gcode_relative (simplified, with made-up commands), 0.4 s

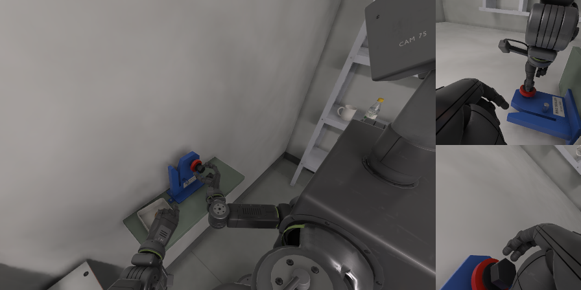R 500 -81 140, 100 -1 -1, -1 -100 4, 51, tips 13 7 104, 20 70 105, 5 71 105, -8 34 55, -18 33 49. L 428 144 144, 70 -42 -58, 0 81 -58, 44, tips 13 0 105, 13 -78 106, 5 -37 62, -9 -34 56, -18 -33 50. Base. Camera 115 326 715, 48 -62 -62, -75 -66 7

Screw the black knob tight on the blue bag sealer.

T1 G91 G1 X-0.3 Y0.4 Z0.2 A-46.7 B0.5 C0.1 S49.7
T1 M100 (thumb) -0.4 1.0 0.1
T1 M100 (little) 0.7 -1.0 1.6
T2 G91 G1 X0.0 Y0.0 Z0.0 A0.0 B0.0 C0.0 S44.2
